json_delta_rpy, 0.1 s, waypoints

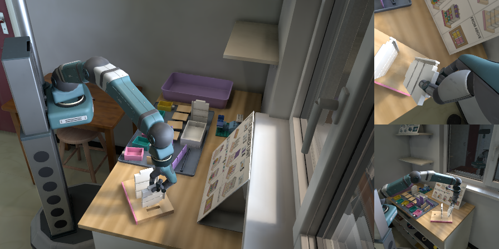R 259 -603 166, -57 10 -81, 79 -21 -58, 0, tips 41 45 118, 21 51 122, 5 40 64. Base. Camera 49 -1319 948, 34 75 -56, 92 -38 5

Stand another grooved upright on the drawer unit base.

{"arm": {"position": {"x": 0.3, "y": 0.1, "z": 0.8}, "rotation": {"roll": -0.1, "pitch": 0.1, "yaw": 0.6}, "thumb": {"thumb_x": -13.1, "thumb_y": 3.6, "thumb_z": 0.5}, "index": {"index_x": -0.2, "index_y": -4.3, "index_z": -2.6}, "middle": {"middle_x": 0.0, "middle_y": -1.4, "middle_z": 0.6}}, "base": {"forward": -0.2, "left": 0.0, "turn_left": 0.0}}
